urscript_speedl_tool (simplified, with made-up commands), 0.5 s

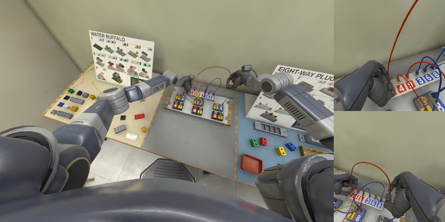R 327 481 444, -41 89 21, 34 -6 94, 1, tips 18 34 106, 19 55 108, 6 45 63, -10 43 56, -22 42 51. L 162 620 526, 48 86 -15, -30 1 -95, 0, tips 18 -35 105, 19 -56 108, 7 -45 63, -10 -42 57, -22 -42 51. Base. Camera 670, 0 87 49, 100 0 0

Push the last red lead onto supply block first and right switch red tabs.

right: speedl(in_tool([0.000, -0.001, -0.001, 0.00, 0.00, 0.00]), a=5)
right: rq_move(255)
right: set_thumb([0.000, 0.000, 0.000])
right: set_index([0.000, 0.000, 0.000])
right: set_middle([0.000, 0.000, 0.000])
right: set_ring([0.000, 0.000, 0.000])
right: set_little([0.000, 0.000, 0.000])
left: speedl(in_tool([-0.013, 0.007, 0.025, 0.00, 0.00, 0.00]), a=5)
left: rq_move(255)
left: set_thumb([0.000, 0.000, 0.000])
left: set_index([0.001, 0.002, 0.000])
left: set_middle([0.000, 0.000, 0.000])
left: set_ring([0.001, -0.001, -0.003])
left: set_little([0.000, 0.000, 0.000])
set_base([0.000, 0.000, 0.000])
